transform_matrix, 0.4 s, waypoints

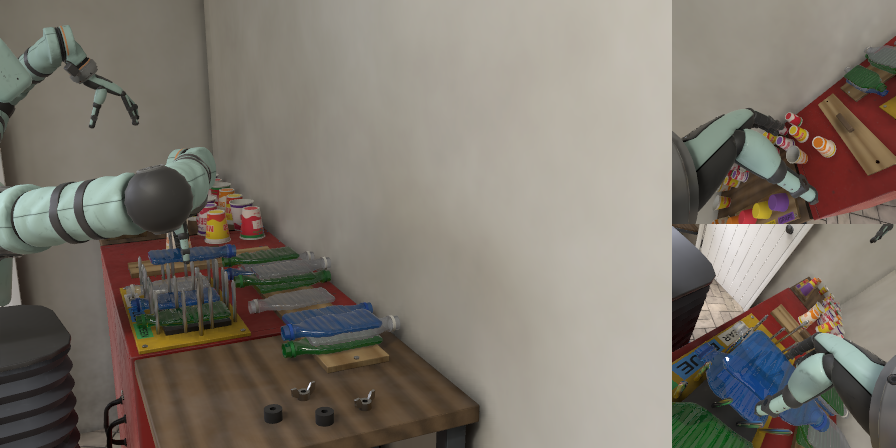R 401 -134 121, 0 0 -100, 20 98 0, 47, tips 13 -1 105, 12 80 106, 5 38 52. L 398 249 341, 0 0 -100, -100 0 0, 81, tips 13 10 103, 18 -89 104, 3 -90 105. Base. Camera -54 -1397 506, 52 82 -25, 84 -54 -2
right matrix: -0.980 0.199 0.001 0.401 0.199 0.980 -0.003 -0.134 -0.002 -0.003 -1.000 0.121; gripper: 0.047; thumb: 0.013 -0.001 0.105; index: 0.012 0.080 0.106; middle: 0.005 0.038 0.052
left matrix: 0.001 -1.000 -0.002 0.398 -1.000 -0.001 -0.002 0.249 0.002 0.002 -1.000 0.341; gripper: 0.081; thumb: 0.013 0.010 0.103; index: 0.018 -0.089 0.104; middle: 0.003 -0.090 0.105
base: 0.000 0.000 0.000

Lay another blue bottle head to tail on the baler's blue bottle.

right matrix: -0.980 0.199 0.002 0.400 0.199 0.980 -0.004 -0.134 -0.002 -0.003 -1.000 0.102; gripper: 0.032; thumb: 0.013 0.006 0.106; index: 0.013 0.074 0.107; middle: 0.005 0.038 0.053
left matrix: 0.001 -1.000 -0.001 0.398 -1.000 -0.001 -0.001 0.249 0.001 0.001 -1.000 0.341
